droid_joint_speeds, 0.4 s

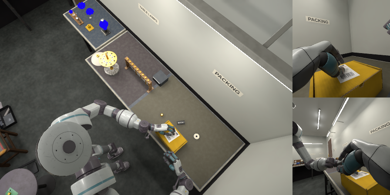R joints 43 66 -65 91 -2 70 94, 481 -246 200, -33 87 -37, 48 49 73, 21, tips 22 37 153, 30 78 155, 6 78 154. L joints 26 26 -52 107 -28 -27 87, 625 -107 112, 46 -61 -64, -79 4 -61, 15, tips 20 -41 153, 30 -76 155, 6 -77 154. Torso joints 561. Base. Camera 342 -249 1711, 15 32 -94, 88 -47 -2

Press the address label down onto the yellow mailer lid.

[0.00, 0.00, 0.00, 0.00, 0.00, 0.00, 0.00, 0.83, 0.000, 0.000, 0.000, 0.000, 0.000, 0.000, 0.000, 0.000, 0.000, -0.13, -0.01, 0.01, 0.12, -0.07, -0.05, -0.04, 0.78, 0.006, 0.004, 0.002, 0.000, 0.000, 0.000, 0.000, 0.000, 0.000, 0.000, 0.000, 0.000, 0.000]
